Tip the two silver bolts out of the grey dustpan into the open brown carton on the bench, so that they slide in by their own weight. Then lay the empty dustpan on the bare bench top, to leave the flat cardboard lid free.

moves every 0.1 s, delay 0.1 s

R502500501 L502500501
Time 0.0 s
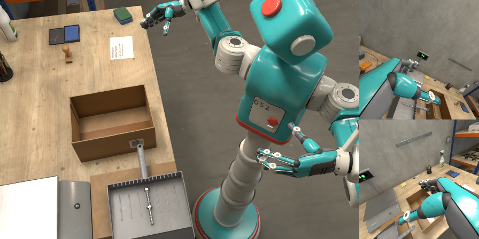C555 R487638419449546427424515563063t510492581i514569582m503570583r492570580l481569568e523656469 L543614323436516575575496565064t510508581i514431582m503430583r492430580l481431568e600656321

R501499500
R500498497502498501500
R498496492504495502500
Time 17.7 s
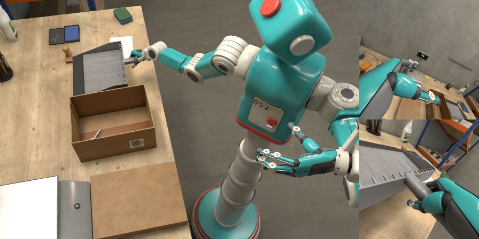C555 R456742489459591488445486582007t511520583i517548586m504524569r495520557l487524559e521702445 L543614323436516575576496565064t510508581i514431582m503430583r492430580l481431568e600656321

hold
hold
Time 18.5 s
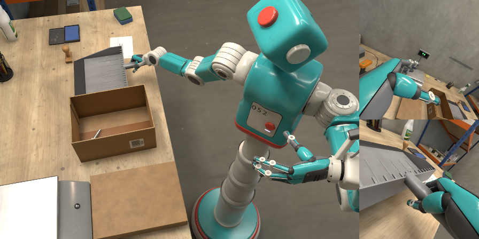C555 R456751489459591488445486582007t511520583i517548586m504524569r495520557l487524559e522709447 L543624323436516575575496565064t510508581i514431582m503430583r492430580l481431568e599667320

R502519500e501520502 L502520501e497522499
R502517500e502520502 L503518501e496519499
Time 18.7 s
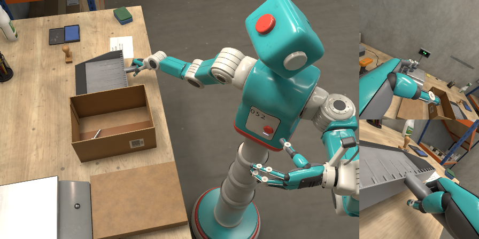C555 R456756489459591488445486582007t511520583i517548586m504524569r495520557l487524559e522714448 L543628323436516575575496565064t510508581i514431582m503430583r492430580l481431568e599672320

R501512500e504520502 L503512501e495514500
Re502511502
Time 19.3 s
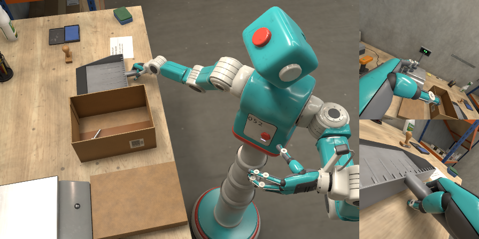C555 R456760489459590488445486582007t511520583i517548586m504524569r495520557l487524559e523718449 L543632323436516575576496565064t510508581i514431582m503430583r492430580l481431568e598675320

R502500500500500500500t499504499i500497500m500501500r501499496
Rt500501500i500499500m499500500r500500499l501500500
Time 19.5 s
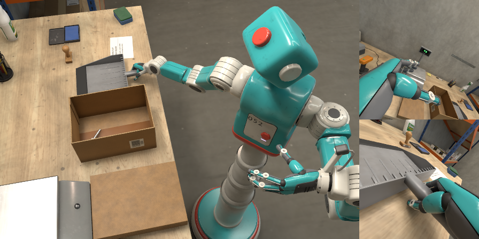C555 R456760489459590488445486582007t511520583i517548586m504524569r495520557l487524559e523718448 L543633323436516575576496565064t510508581i514431582m503430583r492430580l481431568e598675320

Rt500498500i500502500m500501500r500501501l499501501
R501499501t500496500i500503500m500503501r499503501l499502501
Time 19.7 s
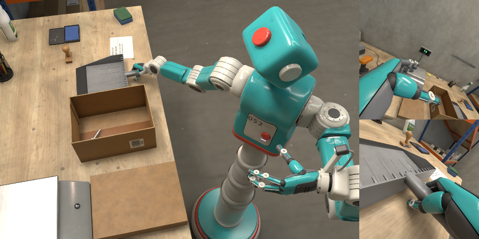C555 R456761488459591488445486582007t512520583i517549586m504525570r495520558l487524559e523718448 L543633323436516575575496565064t510508581i514431582m503430583r492430580l481431568e598675320

Rt499494499i499507498m499507503r499504503l498506504
Rt499483498i499516495m497526510r496526517l499517512
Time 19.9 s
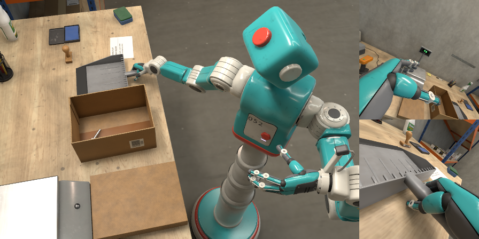C555 R456760489459591488445486582011t512518583i517550586m504526570r495521559l485524560e523718449 L543633323436516575575496565064t510508581i514431582m503430583r492430580l481431568e598675320

Rt499479498i498516496m498530511r495546519l498531512
Rt499485499i498510498m499521508r498535515l497528508
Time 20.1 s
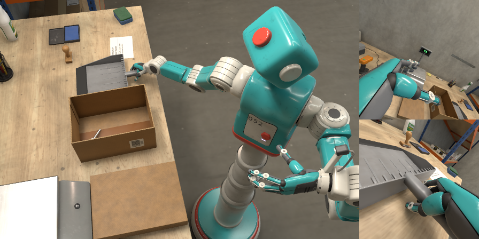C555 R456760489459591488445486582031t511509583i516559583m501540577r492533571l484534569e523718449 L543633323436516575575496565064t510508581i514431582m503430583r492430580l481431568e598675320

Ri498502500m501516503r501520504l499519500
Rt499499500i499498501r502504500l499510497
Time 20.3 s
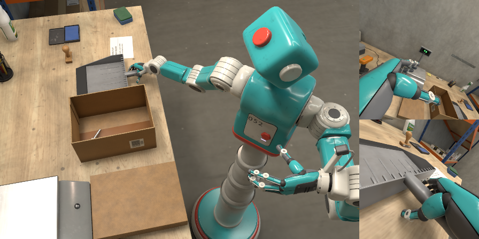C555 R456760489459591488445486582052t510498582i515566582m501555582r490561580l482555573e523718449 L543633323436516575576496565064t510508581i514431582m503430583r492430580l481431568e598675320

Rm501507501l500506498
Rt500501500i500498500
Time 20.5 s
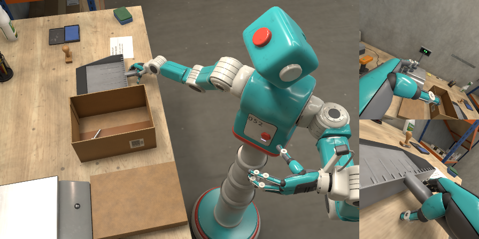C555 R456760489459591488445486582055t510498582i514565582m502561582r492562580l482558572e523718449 L543633323436516575576496565064t510508581i514431582m503430583r492430580l481431568e598675320

R502498500i500499500l500505498
R502492500
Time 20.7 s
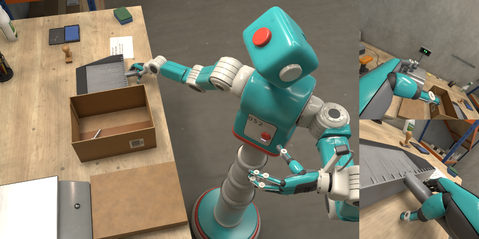C555 R456760489459591488445486582055t510498582i514563583m502563583r492563580l482562571e523718449 L543633323436516575576496565064t510508581i514431582m503430583r492430580l481431568e598675320

R502485501r500501500l500502499
R503476501
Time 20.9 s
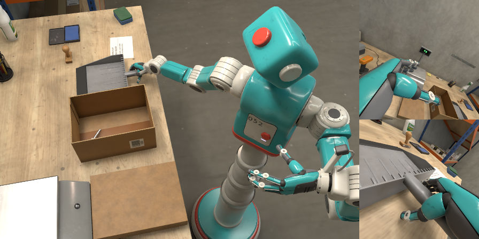C555 R456759489459591488445486582054t510499582i514563583m502563583r492563580l482563571e524719449 L543633323436516575576496565064t510508581i514431582m503430583r492430580l481431568e598675320

R505468501
R508462502
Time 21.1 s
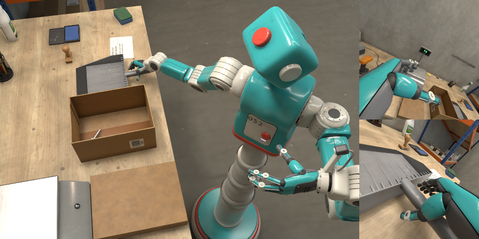C555 R457754489459590488445486582054t510499582i514563583m502563583r492563580l482563571e525719449 L543633323436516575576496565064t510508581i514431582m503430583r492430580l481431568e598675320

R511460502
R514460503
